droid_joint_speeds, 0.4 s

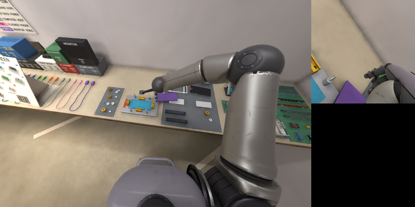R joints 124 12 41 105 70 43 -79, 519 15 82, -2 0 -100, 100 4 -2, 60, tips 13 -10 103, 13 88 104, 5 37 63, -8 34 56. Torso joints 763. Base. Head 2 58. Camera 120 2 598, 53 2 -85, 4 -100 0

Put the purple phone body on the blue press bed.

[-0.19, 0.13, -0.13, -0.29, 0.40, -0.27, -0.75, 0.27, 0.000, 0.000, 0.000, 0.000, 0.000, 0.000, 0.000, 0.000, 0.000, 0.000, 0.000, 0.000, 0.000, 0.000, 0.000, 0.000, 0.00, 0.00]
